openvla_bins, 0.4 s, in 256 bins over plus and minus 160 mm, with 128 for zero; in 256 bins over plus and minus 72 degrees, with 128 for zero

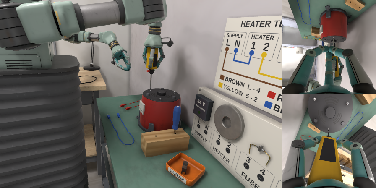R 56 -147 881, -6 93 36, -91 10 -41, 40, tips 0 -30 146, 15 19 144, -30 6 147. L -77 -150 989, 49 82 -29, 40 9 91, 0, tips 0 7 146, 6 -5 147, -7 -4 147. Base. Camera 481, 5 -93 -35

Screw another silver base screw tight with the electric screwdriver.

129 130 129 128 128 128 45 128 127 128 130 125 128 129 130 129 128 128 128 128 128 128 0 128 128 128 128 128 128 128 128 128 128 128 128
